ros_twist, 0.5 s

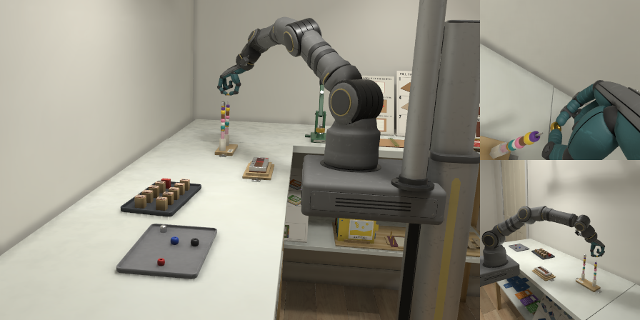R 443 -477 985, 0 0 -100, 92 -40 0, 2, tips 15 29 90, 16 49 92, 5 38 52. Base. Camera 181 1262 1174, 12 -97 -23, -99 -13 3

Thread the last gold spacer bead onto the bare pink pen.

twist: {linear: {x: -0.001, y: 0.002, z: -0.048}, angular: {x: 0.00, y: 0.00, z: 0.00}}
gripper: {position: 0.000}
thumb: {thumb_x: 0.002, thumb_y: -0.002, thumb_z: 0.002}
index: {index_x: 0.002, index_y: -0.004, index_z: -0.002}
middle: {middle_x: 0.000, middle_y: 0.000, middle_z: 0.000}
cmd_vel: {linear: {x: 0.000, y: 0.000}, angular: {z: 0.000}}
